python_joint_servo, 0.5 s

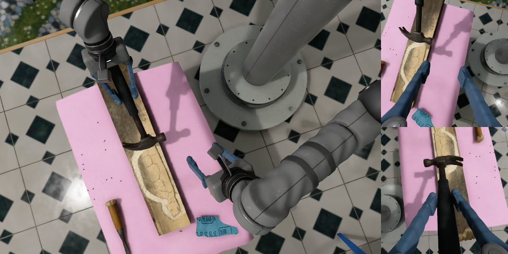R joints 19 48 -44 97 -135 61 -51, 497 -227 680, 28 42 -86, 88 -46 6, 29. L joints 18 3 -15 86 78 -119 126, 488 45 705, -6 -51 -86, -92 37 -16, 60. Camera 518 20 1453, -9 -7 -99, -64 77 0
right.servo_j([0.333, 0.831, -0.776, 1.692, -2.352, 1.062, -0.892])
right.gripper.move(0.029)
left.servo_j([0.311, 0.051, -0.254, 1.502, 1.370, -2.078, 2.200])
left.gripper.move(0.060)

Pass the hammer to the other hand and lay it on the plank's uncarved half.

right.servo_j([0.353, 0.773, -0.757, 1.513, -2.320, 1.053, -0.998])
right.gripper.move(0.000)
left.servo_j([0.300, 0.154, -0.199, 1.576, 1.536, -2.194, 2.253])
